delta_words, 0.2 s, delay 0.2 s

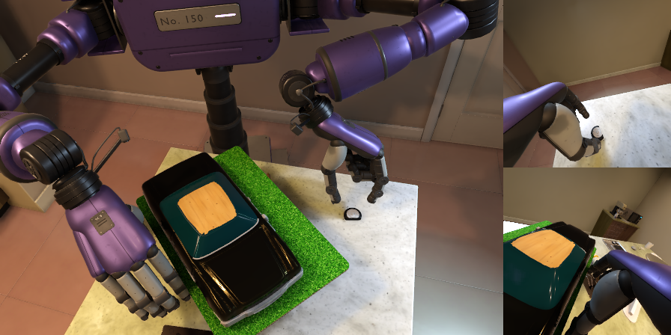R -291 827 449, 14 98 10, 56 1 -83, 168, tips 27 -18 216, 37 183 218, 7 183 219, -22 184 213, -49 181 180. L 196 901 666, -2 93 -37, -100 1 6, 42, tips 27 -35 218, 27 -130 219, 11 -76 130, -17 -70 116, -37 -68 104. Camera 971, -7 75 66, 100 9 0

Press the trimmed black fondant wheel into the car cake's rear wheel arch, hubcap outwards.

R right 0 tipaway 0t500500501i500500500m500500500r500500500l500500500 L down 8 near 3 tipaway 0t500500500i500500500m500500500r500500500l500500500
